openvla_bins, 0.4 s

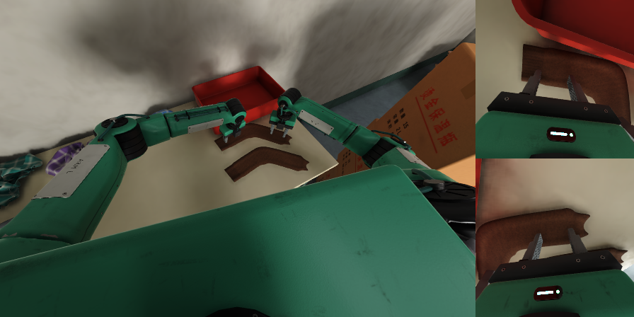R 205 -130 822, 0 49 87, 94 30 -18, 54. L -33 -107 807, -11 35 93, 82 -50 28, 55. Base. Head -14 60. Camera 684, 0 -49 -87

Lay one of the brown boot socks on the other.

132 137 140 128 128 128 126 125 137 140 128 128 128 129 128 128 128 128 128
